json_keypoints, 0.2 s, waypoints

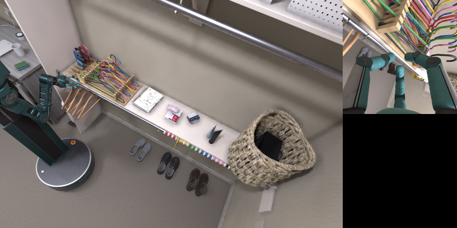R 48 429 1110, 39 75 -53, 80 2 60, 23, tips 0 -20 152, 17 10 153, -17 10 152. Base. Camera 1070 -124 2320, -19 52 -83, 84 52 14
{"arm": {"points": [2.0, 338.7, 1173.8, 31.2, 428.8, 1097.0, 65.6, 429.5, 1123.0], "thumb": [0.0, -20.1, 152.3], "index": [17.0, 9.8, 152.6], "middle": [-17.1, 9.9, 152.4]}, "base": [0.0, 0.0, 0.000]}

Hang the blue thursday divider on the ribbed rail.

{"arm": {"points": [3.9, 338.8, 1173.8, 33.0, 428.9, 1097.0, 67.3, 429.6, 1122.8], "thumb": [0.0, -20.0, 152.3], "middle": [-16.8, 10.3, 152.4]}, "base": [-34.9, 0.1, -0.004]}
